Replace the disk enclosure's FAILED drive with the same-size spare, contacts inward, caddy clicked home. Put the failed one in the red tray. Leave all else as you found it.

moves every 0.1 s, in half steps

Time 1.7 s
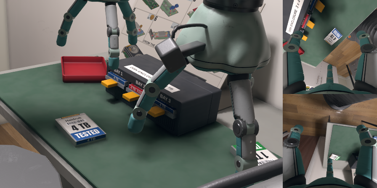C525 R523556349500600500470500595142t500418647i571541647m429541647e547517286 L487561434500600500530500405142t500582647i571459647m429459647e421476430

R498498496 L498496496t500499500i499501500m501500500
L499498498t500491500i492505500m508505500
L499500498500502500500t500488500i490506500m510506500e505510511
L501504502500506500500t500489500i490505500m510506500e504518518
L502506504500508500500t500492500i491505500m509505500e503524523
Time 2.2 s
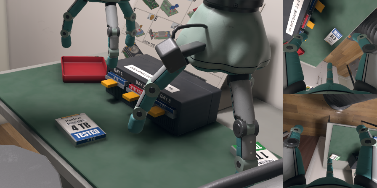C525 R523556349500600500470500595142t500418647i571541647m429541647e547517286 L487562434500600500529500404124t500570647i561465647m439465647e421477431

L505512507502514499500t500494500i490505500m510506500e509522520
L505514507503518501500t500495500i490506500m510505500e514516516
L506518508503526501500t500495500i491506500m509505500
L507520510503530501500t500493500i490506500m510506500
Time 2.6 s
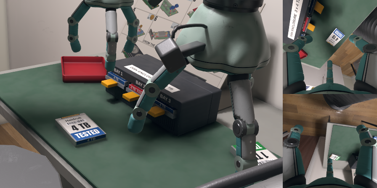C525 R523556349500600500470500595142t500418647i571541647m429541647e547517286 L488564435500600501519501402102t500563647i550471647m450471647e422480434

L507522512504536498500t500492500i490506500m510506500
L509522511504540498500t500492500i490506500m510506500
L507522512504542498500t500492500i490506500m510506500
L507522512503542501500t500492500i489506500m510506500
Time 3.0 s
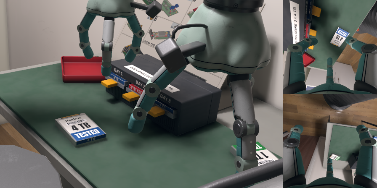C525 R523556349500600500470500595142t500418647i571541647m429541647e547517286 L490569438500600503496503400077t500553647i538478647m462478647e424483437

L507520510504542500500t500492500i489506500m511506500
L508520509504542498500t500489500i489506500m511506500
L508520509504542498500t500488500i495503500m505503500
L507520510504542498500t500488500i495503500m505503500
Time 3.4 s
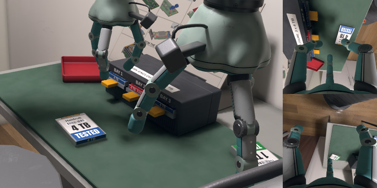C525 R523556349500600500470500595142t500418647i571541647m429541647e547517286 L492573440501600504474504404054t500543647i527485647m473484647e426485439

L507520510504540498500t500487500
L507520512504540498500t500496499i493504498m508504498
L507522512502540499500t500490496i485508493m515509493
L507522512502542499500t500496499i497501499m503502499
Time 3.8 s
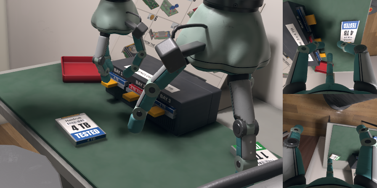C525 R523556349500600500470500595142t500418647i571541647m429541647e547517286 L493577443503600505448506415032t500529646i518489645m482489645e427488441

L507522512503540497500t500498501i505497502m495497502
L507522512503536497500
L507522510501530497500
L507518510502526499500
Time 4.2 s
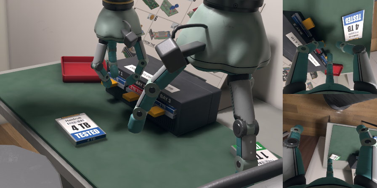C525 R523556349500600500470500595142t500418647i571541647m429541647e547517286 L495582445506600505431508428037t500527647i522487647m478487647e428492443

L506516508502520499500
L505512507502514499500m499500500
L504508505502508499500
L501504502
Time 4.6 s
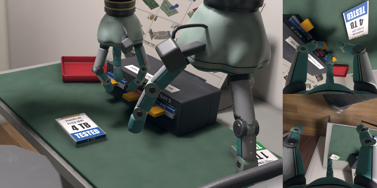C525 R523556349500600500470500595142t500418647i571541647m429541647e547517286 L496585447507600505424509436038t500527647i523486647m477486647e429494444

L500502500
hold
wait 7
L497496497
L496494495
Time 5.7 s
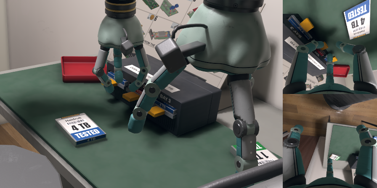C525 R523556349500600500470500595142t500418647i571541647m429541647e547517286 L496585448507600506423509436038t500527647i523486647m476487647e430494444

hold
hold
hold
L503504501
L507514506
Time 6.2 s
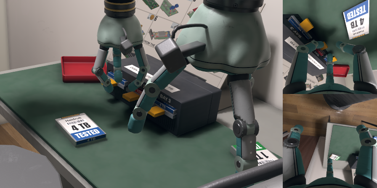C525 R523556349500600500470500595142t500418647i571541647m429541647e547517286 L496585447507600506423509436038t500527647i523486647m476487647e429494444

L515530513
L520540515
L517538514499500498500
L513528510
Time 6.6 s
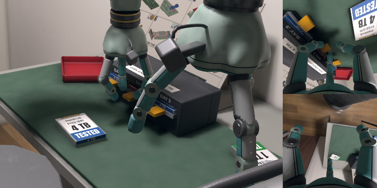C525 R523556349500600500470500595142t500418647i571541647m429541647e547517286 L499592450506600506423509436038t500527647i523486647m476487647e434497446

hold
L500504500
L498498496
hold
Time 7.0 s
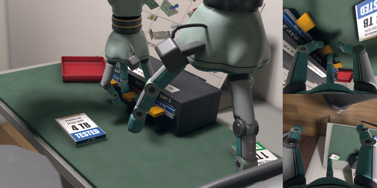C525 R523556349500600500470500595142t500418647i571541647m429541647e547517286 L500594451507600505424509436038t500527647i523486647m476487647e435499447

hold
R499498498 L499498498t500496500i496502500m504502500
L499498498501500502500t500495500i496503500m505503500
Lt500495500i495503500
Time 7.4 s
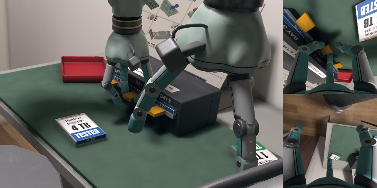C525 R523556349500600500470500595142t500418647i571541647m429541647e547517286 L500594451507600506424509436031t500524647i521488647m479488647e435499447

Lt500495500i495503500m505503500
L498498496t500495500i500500499m500500499
Lt500495500i500500499
Lt500495500
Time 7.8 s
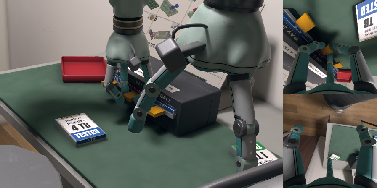C525 R523556349500600500470500595142t500418647i571541647m429541647e547517286 L500594451506600506424508436027t500517647i520488647m479488647e436499447

Lt500495500m501500500
Lt500495500m500499500
Lt500495500
L496496495t500495500
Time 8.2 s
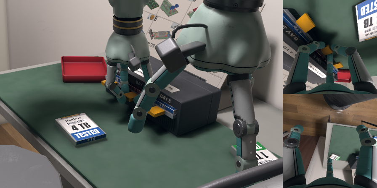C525 R523556349500600500470500595142t500418647i571541647m429541647e547517286 L500594451506600506423508436024t500511647i520488647m478488647e436499447

L492496492t500495500
L489496490t500495500
L486496489t500499499i499501499m502501499
L486496489t500492494i487507494m513508494
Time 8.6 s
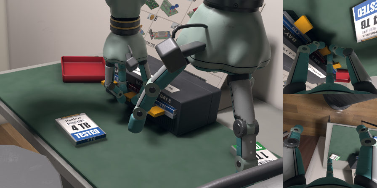C525 R523556349500600500470500595142t500418647i571541647m429541647e547517286 L499594450506600506423509436021t500507647i520488646m478487647e435498447

L489498490t500484489i477513487m524514487
Lt500480486i471517480m529517481
L496496495t500484489i472514482m528514482
hold
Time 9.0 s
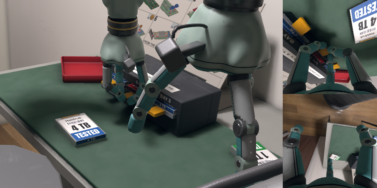C525 R523556349500600500470500595142t500418647i571541647m429541647e547517286 L498594449506600506424509436011t500500642i518492645m481491645e434498447

Lt500486490
hold
L496496495
L489496490
L479496481
L472496475
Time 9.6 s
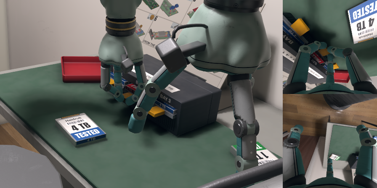C525 R523556349500600500470500595142t500418647i571541647m429541647e547517286 L497594448506600506423509436011t500501642i518492645m481491645e432498447

L472496475
L481496482i472512482m528513482
hold
hold
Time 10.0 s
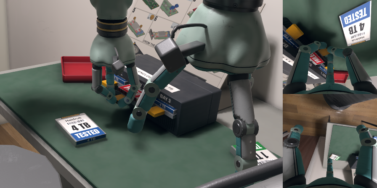C525 R523556349500600500470500595142t500418647i571541647m429541647e547517286 L493594445507600506423509436011t500501642i518492645m481491645e430497446

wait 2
L497496497t500489493i478509488m522509488
Lt500496498i492503497m508503497
Lt500501500i501500500m499500500
Lt500502500i501499500m498499500
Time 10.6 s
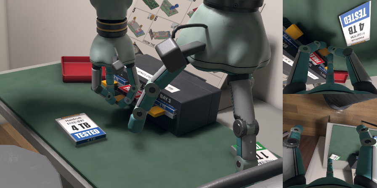C525 R523556349500600500470500595142t500418647i571541647m429541647e547517286 L493594445506600506423509436015t500502643i520491646m479490646e430497446

Lt500503500i502499500m498499500
L497496497t500504500i503498500m497498500
L493496494t500521502i511492500m489493500
L492496491t500529504i517488501m483489501
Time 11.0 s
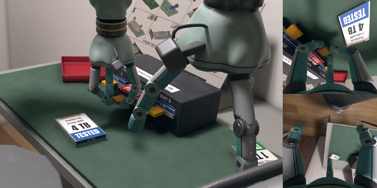C525 R523556349500600500470500595142t500418647i571541647m429541647e547517286 L492594444506600506423508436034t500515644i526486646m473486646e429497446

L492496491t500531503i522486501m478486501
Lt500532501i523486500m477486500
L506498504497500503500i514491500m486491500
L517498514492500508500t500513500i506496500m495496500
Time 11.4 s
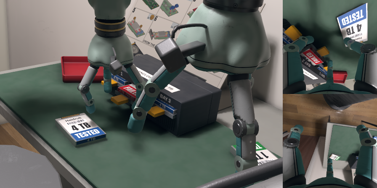C525 R523556349500600500470500595142t500418647i571541647m429541647e547517286 L492594444505600505423507436094t500551646i549472647m450471647e429497446

L527498521491500510500t500505500i499500500m502500500
L527498521493500510500m503502500
L519496514496500506500i498501500
L510496507497500503500
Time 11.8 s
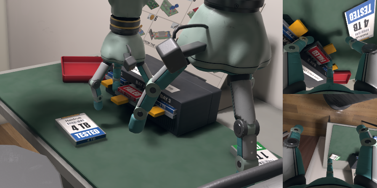C525 R523556349500600500470500595142t500418647i571541647m429541647e547517286 L497594448500600501423500436093t500554647i548472647m452473647e436498446

hold
hold
L499496498
hold
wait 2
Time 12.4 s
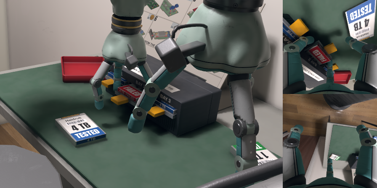C525 R523556349500600500470500595142t500418647i571541647m429541647e547517286 L497594448500600500423500436093t500554647i547473647m452473647e437498446

L500498500t500497500i497502500m503502500
L501498502499502498500t500496500i496502500m504502500
Li496502500m504502500
Lt500495500i496502500m504502500
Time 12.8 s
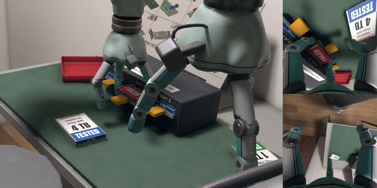C525 R523556349500600500470500595142t500418647i571541647m429541647e547517286 L497595449500600499423500437085t500550647i544474647m456475647e436499447

L499496498t500495500i496503500m504502500
Lt500495500i500500499m500499500
Lt500495500i501500500m500499500
Lt500495500
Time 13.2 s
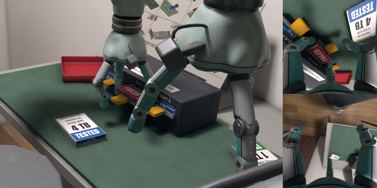C525 R523556349500600500470500595142t500418647i571541647m429541647e547517286 L497594449500600499423500437081t500544647i544475647m456475647e436499447

Lt500495500
Lt500495500
Lt500495500
Lt500495500
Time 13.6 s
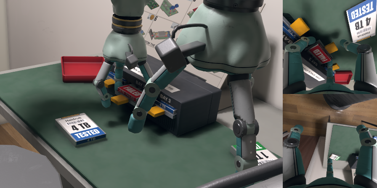C525 R523556349500600500470500595142t500418647i571541647m429541647e547517286 L497594449500600499423500437077t500538647i545475647m456475647e436499447

Lt500495500
Lt500495500
Lt500495500
Lt500495500
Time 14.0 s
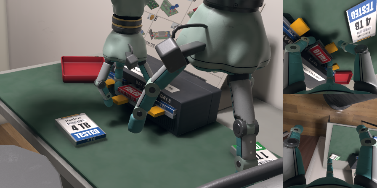C525 R523556349500600500470500595142t500418647i571541647m429541647e547517286 L497594449500600499423500437073t500532647i545475647m456475647e436499447

Lt500495500
Lt500495500
Lt500495500
Lt500495500
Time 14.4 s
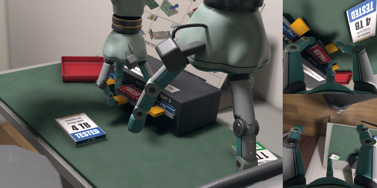C525 R523556349500600500470500595142t500418647i571541647m429541647e547517286 L497594449500600499423500437069t500525647i545475647m456475647e436499447

Lt500498499i496502499m504502499
Lt500493497i487507499m513507499
Lt500487494i480511496m521512496
Lt500485493i478512495m523513495
hold
L496496495i479510496m522511495
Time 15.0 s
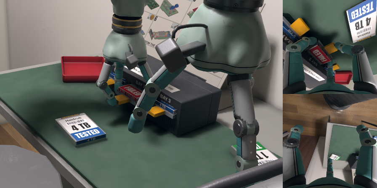C525 R523556349500600500470500595142t500418647i571541647m429541647e547517286 L497594449500600499423500437063t500523645i542477646m458477646e436499447

L489496490502500499500
L479496483503500497500t500487495
L466496471505500496500
L455498461507498495500
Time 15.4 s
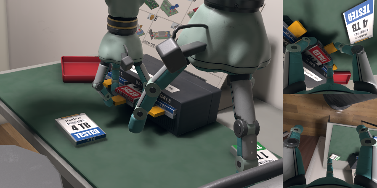C525 R523556349500600500470500595142t500418647i571541647m429541647e547517286 L495595447502600501423502437063t500523645i542477646m458477646e433498447

L444496452505498496500
L439496446
L436496443
L439494446t500488495i478510496
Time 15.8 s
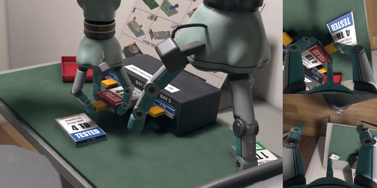C525 R523556349500600500470500595142t500418647i571541647m429541647e547517286 L485595438504600503423505436063t500522645i542477646m458477647e424497446

L455482461
L473466479
L496444495
L509430505
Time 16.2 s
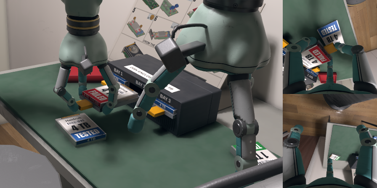C525 R523556349500600500470500595142t500418647i571541647m429541647e547517286 L479592433504600503423505436063t500522645i542477647m458477646e418494444

L513436510
L510452507
L503474503
L503484501
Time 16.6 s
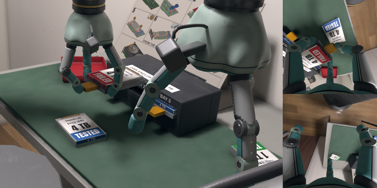C525 R523556349500600500470500595142t500418647i571541647m429541647e547517286 L481582435503600502423504436063t500522645i542477647m458477646e417490441

Li477509495
hold
hold
L507494506
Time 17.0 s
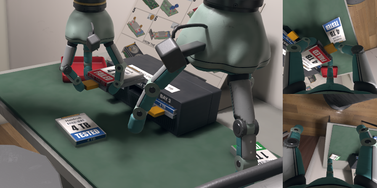C525 R523556349500600500470500595142t500418647i571541647m429541647e547517286 L481581435503600502423504436063t500522645i542476647m458477646e417489441

L520494515i478510495m523510495
L540494531
L556496543499502498500
L567496554
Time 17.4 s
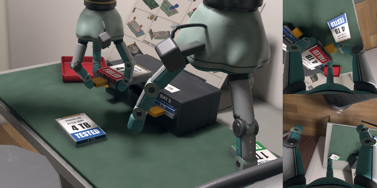C525 R523556349500600500470500595142t500418647i571541647m429541647e547517286 L487581440503600502423504436063t500522645i542476647m458477646e422490442

L571496556
L560502548501502497500
L544508535
L523514518t500489496m524509495
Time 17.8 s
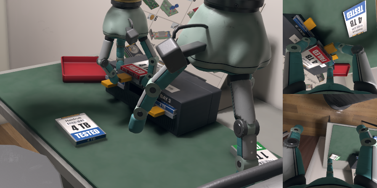C525 R523556349500600500470500595142t500418647i571541647m429541647e547517286 L498582449504600501423504437063t500522645i542476647m458477646e432492443

L510512507
L499508498
hold
L497498497
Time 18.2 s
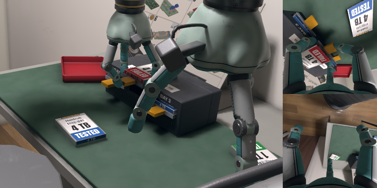C525 R523556349500600500470500595142t500418647i571541647m429541647e547517286 L500584450504600502422504437063t500522645i542476647m458476647e434494444

hold
hold
L498496496500500500500t500495498i488505498m512505498
L498494496t500501500i500500501m500500501
Lt500502500i501499500m499499500
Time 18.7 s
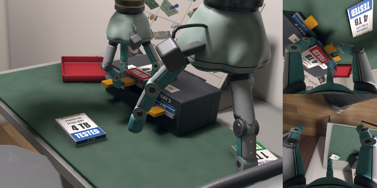C525 R523556349500600500470500595142t500418647i571541647m429541647e547517286 L500585450504600501422504437065t500523645i543476647m457475647e434494444

Lt500503500i502499500m498499500
Lt500503500i503499500m498499500
L499494498t500512501i506496500m494496500
L497482497t500526501i510494500m489493500
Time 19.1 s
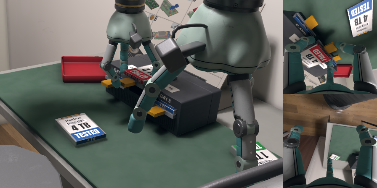C525 R523556349500600500470500595142t500418647i571541647m429541647e547517286 L500584450504600502422504437074t500529646i546474647m454474647e434494444

L497468497500498500500i507496500m492495500
L497452497500490500500t500515500i502499499m498499499
L502448499500476500500i497501500m503502500
L518458512499454503500t500502500i495502500m505503500
